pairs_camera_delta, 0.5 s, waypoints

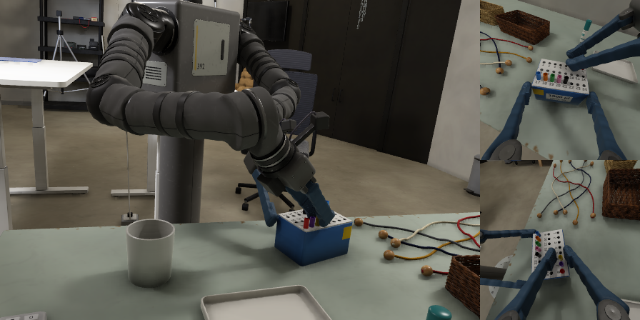R 144 96 733, 53 63 56, 53 27 -80, 16. L 117 107 815, 39 77 -50, -84 8 -53, 119. Camera 372, 8 -96 -27

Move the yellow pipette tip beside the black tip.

R: position x=+0 y=+3 z=+1 rotation rx=-0.2 ry=+0.1 rz=+0.0 grip=-9 | L: position x=+0 y=+0 z=+0 rotation rx=+0.0 ry=+0.0 rz=+0.1 grip=-11
